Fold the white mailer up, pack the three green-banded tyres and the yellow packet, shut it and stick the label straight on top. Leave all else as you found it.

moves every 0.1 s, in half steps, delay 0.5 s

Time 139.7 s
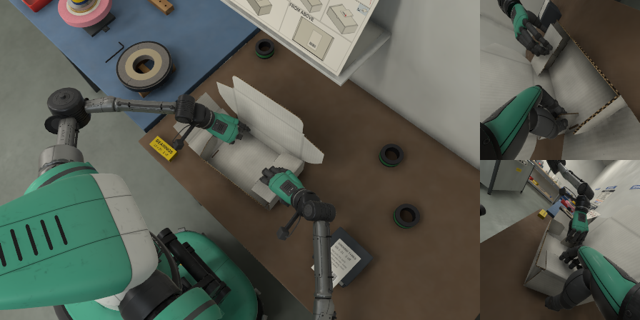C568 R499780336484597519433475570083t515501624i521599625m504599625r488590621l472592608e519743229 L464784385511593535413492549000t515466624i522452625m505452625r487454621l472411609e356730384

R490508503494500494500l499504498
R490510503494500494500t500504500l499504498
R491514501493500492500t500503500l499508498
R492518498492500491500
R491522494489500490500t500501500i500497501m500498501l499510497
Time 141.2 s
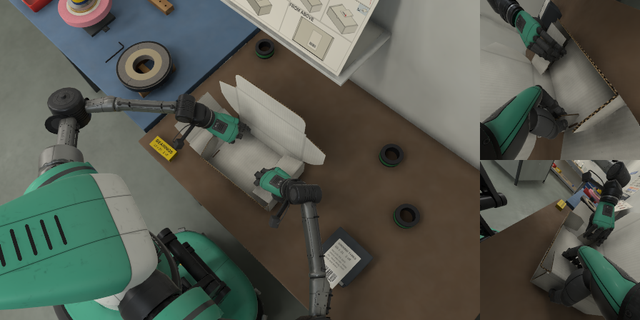C568 R496787335499600501425499566068t514515624i520601625m504597626r488594622l472596607e520742239 L465784385511593535413492549000t514466624i521453625m504453625r487454621l472411609e357730384

R511522491i500491502m500498500
R511520491i500492502r500499500 Lt502488496m500503498
R511518491t500511499i500491502l500499500
R509518492496502500500
hold
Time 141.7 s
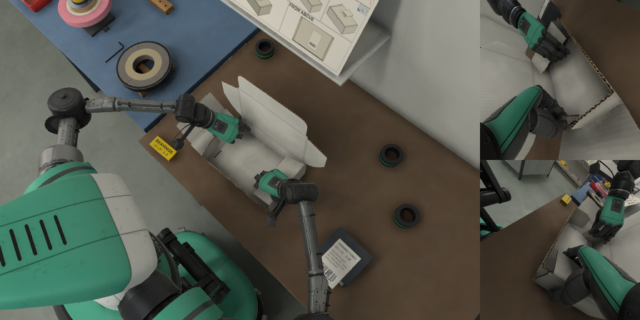C568 R496790334504600497424505565068t516515624i521600625m504596626r488593622l472597606e520742240 L465784385512593535414492550000t513466624i520453625m504452625r487452622l472410609e357730384

hold
R509518492498500504500t501514498i500488502m500499500r500498500
R511516491501500506500t501519496i500486502m500497500
R513516490502502508500t501520496i500485502l500497501
R511516491503502510500t501521496r500501500
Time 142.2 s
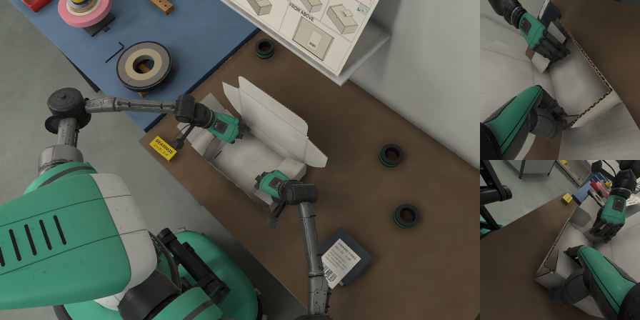C568 R496791334505600497424506565065t515516624i521600625m504594626r488592622l473599605e520742239 L465784385512593535414492550000t514466624i520453625m504452625r487451622l472410609e357730384

R509514492506502510500t502523496m500499500 Li500502499r501505497
R509512492506502510500t502524495i499485502m500499500
Rt503525495r500499500
Rt503526494i499484503m500498500
Rt503527494i500483503l499496502 Lt504487497i500499501
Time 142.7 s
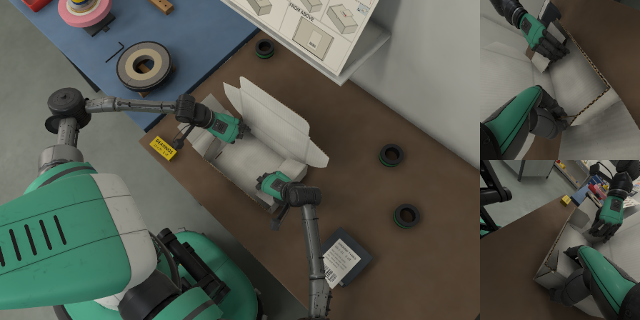C568 R497791333502600499424502565063t515516624i521598625m504591626r488590622l473599605e520742238 L465784385512593535414492550000t514466624i520453625m504451625r487451622l472410609e357730384

Rt503528494r500501500
Rt504529493i500480502m500499500 L499506505502498499500
L495508503512502493500t503487496i500502499
Rt504531492i499479502m500499500r500498500l499497501 L492510502522506486500
Rt504532491 L489510502526508482500
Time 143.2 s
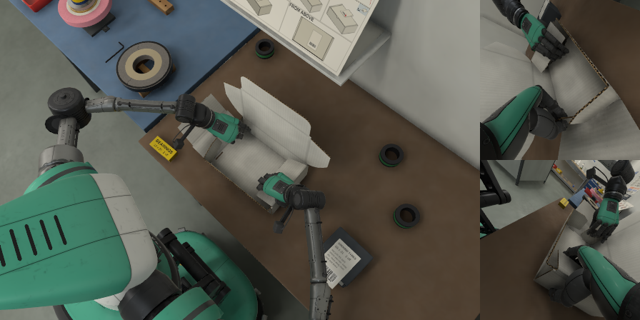C568 R498791333498600502424498565063t515517624i521599625m504590626r488590622l473599605e519743236 L465784385512593535414492550000t513467624i520454624m504452624r487451621l472410609e357730384

L489510502527508479500
Rt504533491i500480502m500499500r500503500l499496502 L491510501527508479500t504488497r502508496
L493510500525506483500
L496516500516504488500
R505510497r500496500l499497501 L496522500509502492500
